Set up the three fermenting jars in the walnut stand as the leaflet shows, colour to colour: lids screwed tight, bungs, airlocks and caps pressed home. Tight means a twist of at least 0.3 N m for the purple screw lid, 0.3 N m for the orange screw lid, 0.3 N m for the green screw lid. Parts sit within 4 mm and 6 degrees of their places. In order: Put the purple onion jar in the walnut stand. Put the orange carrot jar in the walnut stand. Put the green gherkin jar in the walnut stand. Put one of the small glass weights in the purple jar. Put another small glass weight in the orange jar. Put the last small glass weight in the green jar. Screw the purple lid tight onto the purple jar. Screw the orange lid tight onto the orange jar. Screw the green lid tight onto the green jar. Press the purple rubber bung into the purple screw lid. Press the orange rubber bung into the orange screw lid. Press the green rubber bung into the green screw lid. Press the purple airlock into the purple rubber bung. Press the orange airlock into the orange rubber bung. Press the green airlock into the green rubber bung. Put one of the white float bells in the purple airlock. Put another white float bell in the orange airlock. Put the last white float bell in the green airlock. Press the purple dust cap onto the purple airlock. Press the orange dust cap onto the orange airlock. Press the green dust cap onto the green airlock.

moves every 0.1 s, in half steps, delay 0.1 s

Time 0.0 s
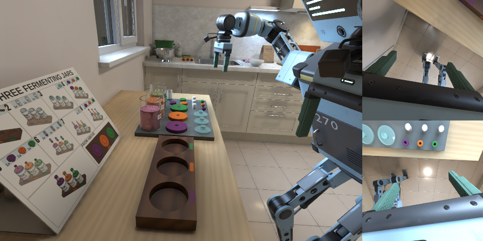C524 R554544513500600500478499597110e627496536 L561543318500600500477500597110e625507278

hold
R500496500 L500496500e496506498
R500486500e497504510 L500484500e488512497
R500472500e494502515 L500470498e486510496
R500460500500500502500e494490513 L502460500e486500498
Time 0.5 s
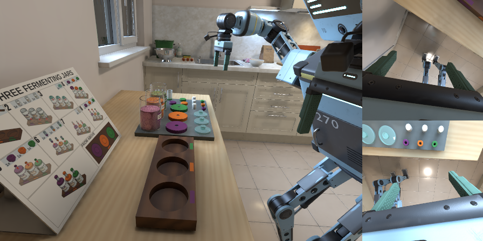C524 R554540513500600500478500597110e626496538 L561539318500600500477500597110e623509277

R502450500e495476509 L502450500498500502500e486490502
R502448500e495470507 L500446500e487482504
R500450500e495466505 L500450500e491476505
R500456500e497466506 L500456500e495472505
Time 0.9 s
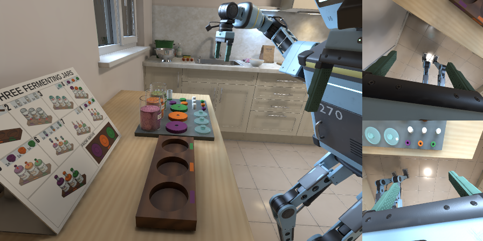C524 R554529513499600500478500597110e626490539 L562528318499600499477501597110e621505278

R500456500e498464504 L500456500500500500500e495470505
R500456500e499464504 L500454500e497470506
R500458500500500502500e499464504 L500456500e499468506
R500460500e501464504 L502460500e501466504
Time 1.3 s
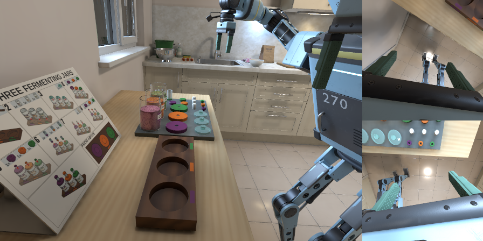C524 R554519513499600500478500597110e625482540 L562518318499600499477500597110e620498279

R500458500e499462504 L502460500e503464506
R502458500e500460502 L500458500e505460507
R500462500e500460502 L498462500e505462507
R498468502e498460502 L496456501e507460509
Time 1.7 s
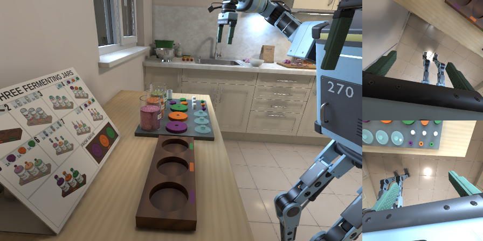C524 R554511512499600501478499597110e625474541 L563512318501600499478502598110e620491281

R499500506e506504501 L495500505500500500500
L498500504
hold
hold
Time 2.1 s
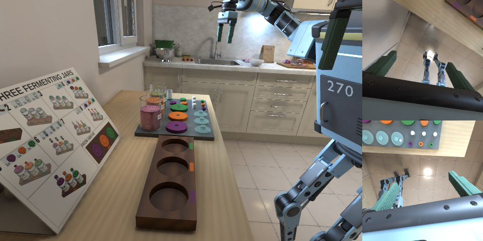C524 R555511513498600500478500597110e625475541 L562512319501600499478502598110e620491281

hold
L510510515
L524520533e511494491
Re500498500 L534530551e521478493
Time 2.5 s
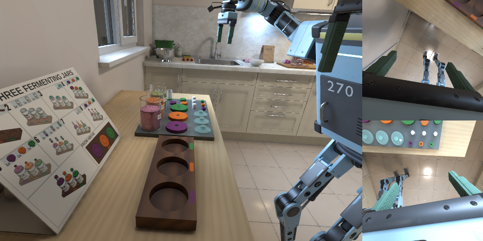C524 R554511513498600500478500597110e625474541 L564515322501600499478502598110e621491280

R500500500 L542536564e521466497
L546546570502500500500e514478498
L545542572e504490501
L547546573e491502505
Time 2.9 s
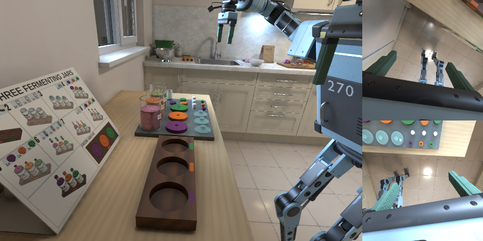C524 R554511513498600500478500597110e625475541 L574524337500600499478501598110e624487280

L547544573502500500500
L547546573
L547544573
L546542570
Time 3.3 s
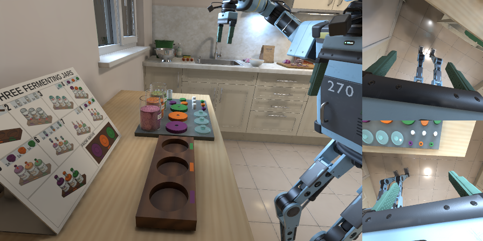C524 R554511513498600500478499597110e625475541 L585534353500600499478501598110e619488283

L542540566502500500500e468500528
L534532551e475498525
L524522535e481496522
L512510518e491498511
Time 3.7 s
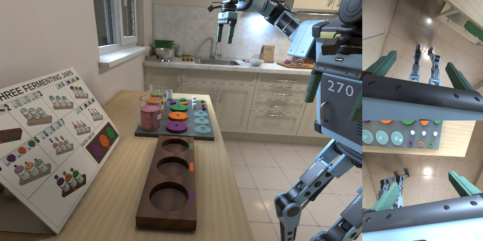C524 R554511513498600500478499597110e625474541 L592541364500600500478500598110e613487289

L503504504
hold
L500500500
hold
R500502502
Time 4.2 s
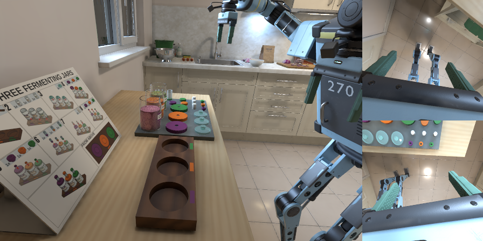C524 R554511513498600500478499597110e625474541 L593542365500600500478500598110e612487289

R499504506498500500500
R501508510496500499500
R500512514494498501500
R498518518494498501500
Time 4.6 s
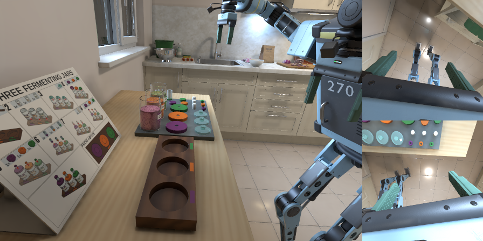C524 R554513515498600497477502597110e626478542 L593542365500600500478500598110e612487289

R497524520492498501500e504526513
R497528520490496501500
R496534518490494501500
R492542517488492500500e494548513
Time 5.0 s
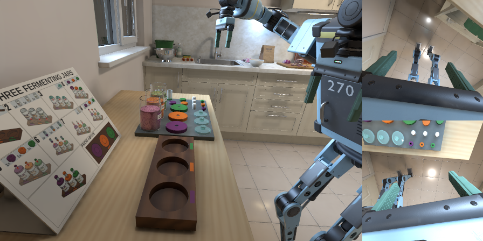C524 R553520520498599489474510596110e627485546 L593542365500600500478500598110e612487289

R488546513488490500500e490554513
R485550504488488500500e486560512
R480552497488486500500e477556507
R477554489488482500500e469556502
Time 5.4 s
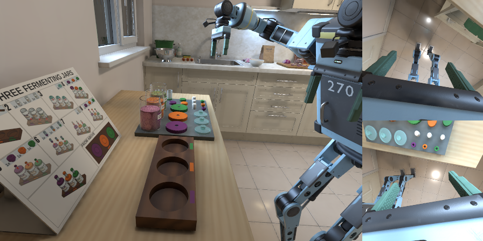C524 R550530521499598480466519592110e623498548 L593542365500600500478500598110e612487289

R472556478488478500500e466558500
R468552468490476501500e458556495
R465550459492474503500e453550488
R462546453494470503500
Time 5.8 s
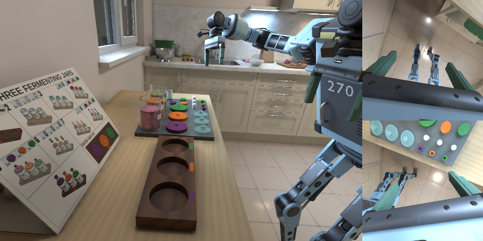C524 R544542515503596472450526582110e614510547 L593542365500600500478500598110e612487289

R459538444496468503500e442534479
R457532438498468504500e443514475
R452524429501462506500e434510467
R453518426503462508500e432510463
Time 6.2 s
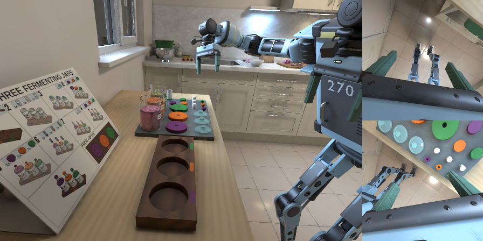C524 R535550502507595471430526567110e601516541 L593542365500600500478500598110e612487289

R458508432507466509500e442500464
R461502439509466509500e444490463
R465496443511468509500e446486461
R466490447511470509500e450478461
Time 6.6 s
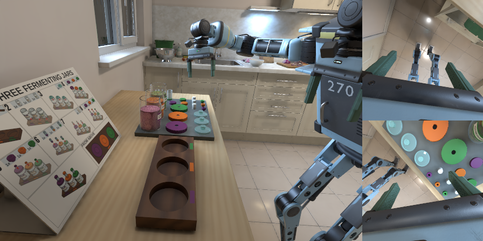C524 R526550488508597479414517547110e588515532 L593542365500600500478500598110e612487289

R470486452513472508500e456474462
R473484458515476508500e460474463
R476480465513478510500e472472470
R479482471513480508500e474472470
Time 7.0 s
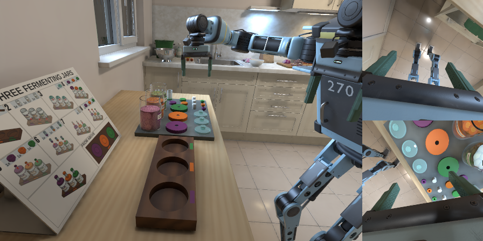C524 R520547478505599490405508531110e580509524 L593542365500600500478500598110e612487289

R483482478511484507500e479474475
R486484482509486507500e486478482
R488486486507490505500e490480485
R491492491506494503500
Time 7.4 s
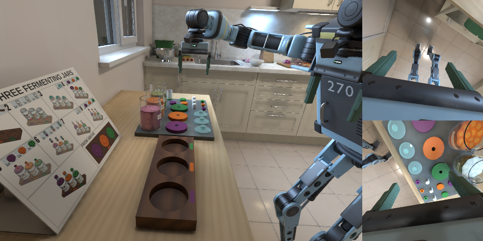C524 R516543474501600498402501520110e576504520 L593542365500600500478500598110e612487289

R495494495504496502500
hold
hold
hold
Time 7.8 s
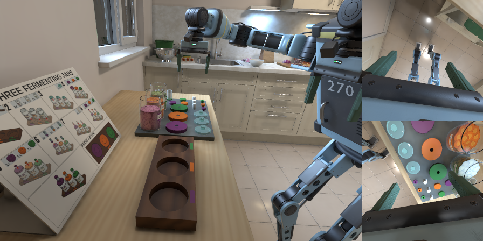C524 R516543474500600500402500519110e576503519 L593542365500600500478500598110e612487289

B502500502
B512500508
B528500517
B542499525
R489508495 B551499529
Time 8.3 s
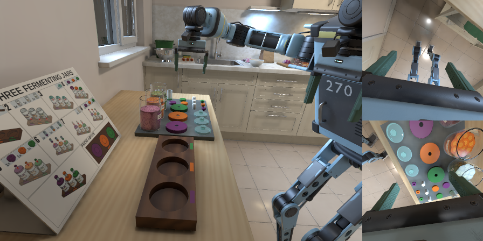C524 R507542467499600499401499515110e560503512 L588541361499600500474500597110e608487284

B554500531
B550500529
B540500524
B526500516
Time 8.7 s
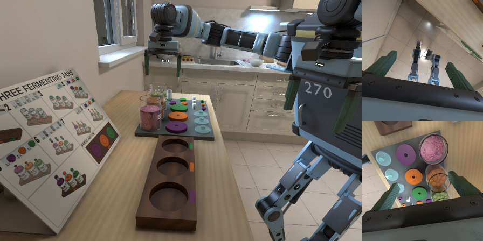C524 R479543445500600500400500506110e531503497 L569542348500600500466500594110e598487274

B510500506
hold
hold
hold
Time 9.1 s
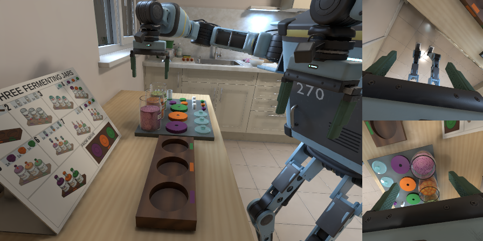C524 R475543441500600500400500504110e527503495 L567542345500600500464500593110e597487273

hold
hold
hold
hold
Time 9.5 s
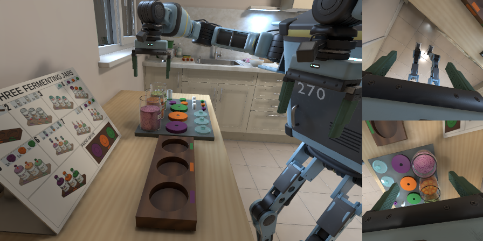C524 R474543441500600500400500504110e527503495 L566542345500600500464500593110e597487273

hold
hold
R494524497
R493548495
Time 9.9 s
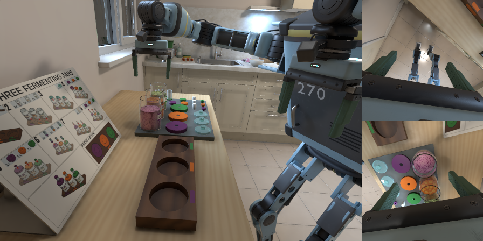C524 R474543441500600500400500504110e527504495 L566542345500600500464500593110e597487273

R493566495
R493570495
R494574497
R496574498
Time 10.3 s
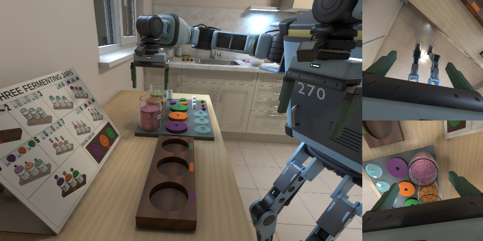C524 R473558440500600500400500504110e527510494 L566542345500600500464500593110e597487273

R500574500e500520500
R500570500
R500556500
R500544500
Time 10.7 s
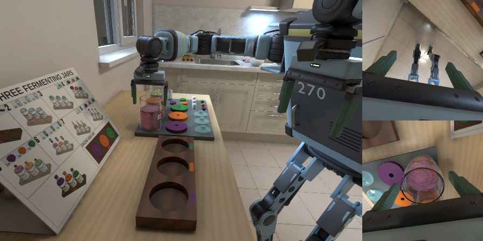C524 R472574440500600500400500504110e527515494 L566542345500600500464500593110e597487273

R500522500
hold
hold
R500500500500500500460
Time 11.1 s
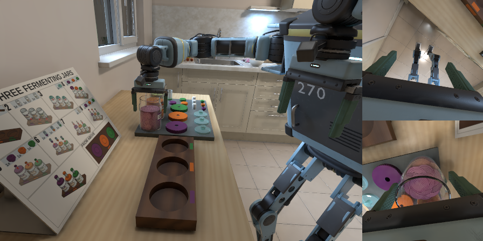C524 R473578440500600500400500504110e527516494 L566542345500600500464500593110e597487273

R500500500500500500460
R500500500500500500460
R500500500500500500460
R500500500500500500490
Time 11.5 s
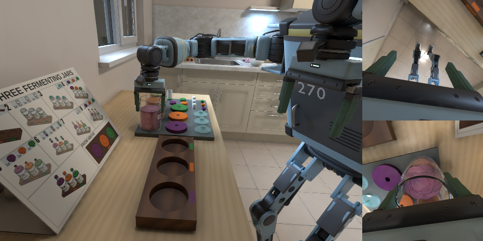C524 R473578440500600500400500504090e527516494 L566542345500600500464500593110e597487273

R500500500500500500490
R500500500500500500490
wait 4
R501482496
R502466486
R507456463
R516456439
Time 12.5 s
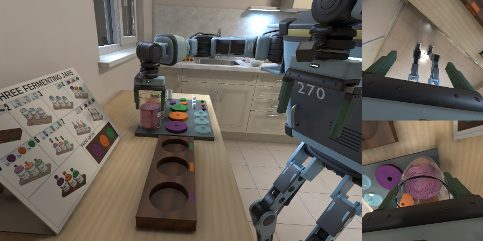C524 R473573437500600500400500505090e526514492 L566542345500600500464500593110e597487273

R520464418e477486455
R522474406e475488444
R524484402e474492436
R524486402e476494432
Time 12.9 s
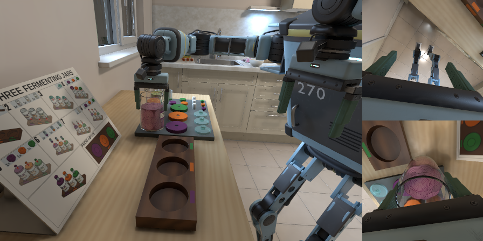C524 R478568417500600500400500504090e520512481 L566542345500600500464500593110e597487273

R524490402e479496427
R524492402e483496425
R524494402e486498422
R524496402e490500420
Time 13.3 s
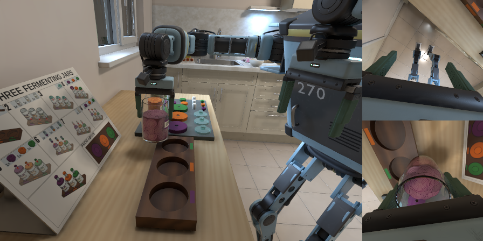C524 R483567395500600500400500505090e517512464 L566542345500600500464500593110e597487273

R524494402e494498417
R524494402e499498411
R524496402e505498412
R524500402e510498406
